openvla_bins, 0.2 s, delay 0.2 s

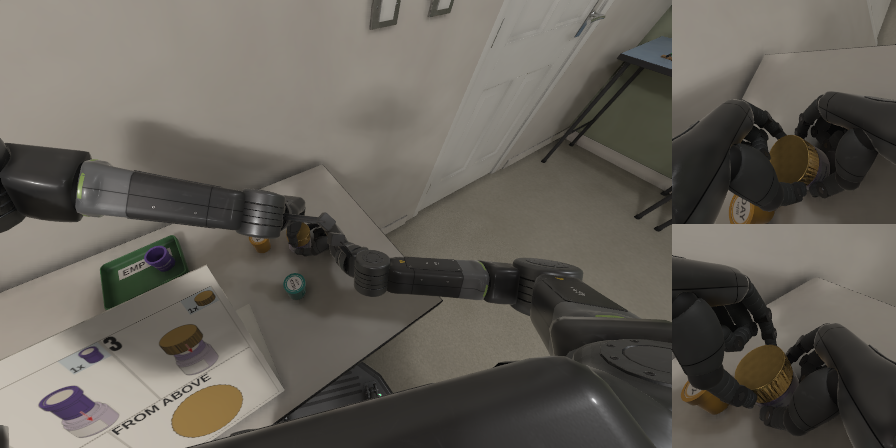R -83 40 637, -84 19 51, 18 -79 58, 34, tips 17 12 125, 16 77 125, 6 45 63, -10 43 56, -22 42 51. L -94 18 609, -2 59 81, -13 80 -59, 33, tips 15 -13 125, 16 -78 126, 6 -43 67, -10 -40 59, -21 -40 54. Base. Camera 566, 1 -59 -81

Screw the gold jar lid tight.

128 128 128 128 128 128 50 128 128 128 128 128 128 128 128 128 128 128 128 128 128 128 128 128 128 128 151 160 48 128 128 128 128 128 128 128 127 127 128 127 127 128 127 127 128 128 128
